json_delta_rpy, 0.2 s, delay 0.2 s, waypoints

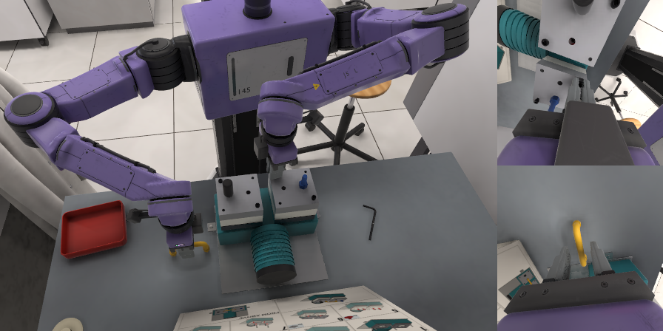R 427 -291 59, 0 0 -100, -99 17 0, 39. L 366 -60 172, 0 0 -100, -100 0 0, 8. Base. Camera 770 -243 807, -56 17 -81, 30 95 -1

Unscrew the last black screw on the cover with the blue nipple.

{"right": {"position": {"x": 0.7, "y": -0.6, "z": 0.2}, "rotation": {"roll": 0.4, "pitch": 0.1, "yaw": -0.3}}, "left": {"position": {"x": 0.1, "y": -0.2, "z": -0.6}, "rotation": {"roll": 0.0, "pitch": 0.0, "yaw": 62.2}, "grip": 0.00}, "base": {"forward": 0.0, "left": -0.1, "turn_left": 0.0}}
